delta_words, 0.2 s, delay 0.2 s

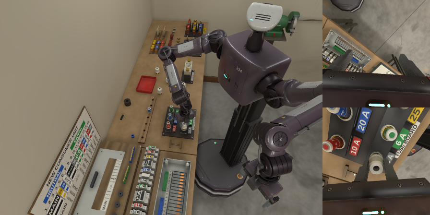R 90 1168 809, 0 100 0, 95 0 32, 33. L 283 779 260, 0 100 0, 43 0 -90, 110. Base. Camera 1249, -4 77 63, 100 5 0

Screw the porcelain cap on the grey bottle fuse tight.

R down 1 cw 51 close 33 L right 0 tipaway 0 B500500500
